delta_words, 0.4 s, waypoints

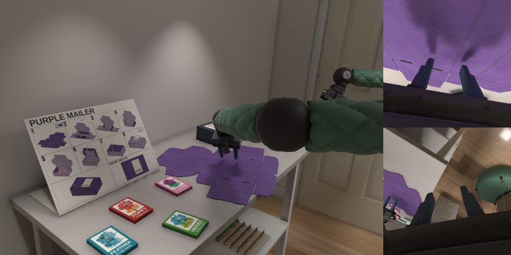R 667 366 1390, -35 90 -27, 93 37 0, 50. L 176 491 1162, 21 87 46, -94 5 33, 50. Base. Camera 1347, 1 31 95, 100 -4 0

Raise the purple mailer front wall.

R left 107 down 62 near 85 tipnear 9 cw 9 tipright 5 L right 0 tipaway 0 B500500500
